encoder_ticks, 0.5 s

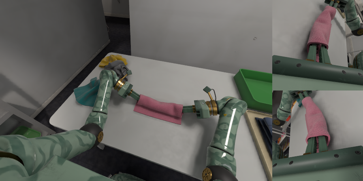R joints 37 -6 16 80 119 -152 -168, 511 -99 38, -10 90 -43, 84 -15 -52, 7. L joints 37 -3 14 80 118 -148 -172, 514 106 36, -9 -89 -44, -85 -16 51, 9. Torso joints 235. Base. Head 18 50. Camera 185 24 514, 61 20 -77, 31 -95 0
2470,1984,2224,2964,3406,320,133,7,2468,2011,2203,2959,3392,368,93,9,235,0,0,2048,2253,2617

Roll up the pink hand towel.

2470,1990,2222,2964,3414,320,136,22,2470,2015,2201,2958,3397,368,96,24,235,0,0,2048,2252,2617
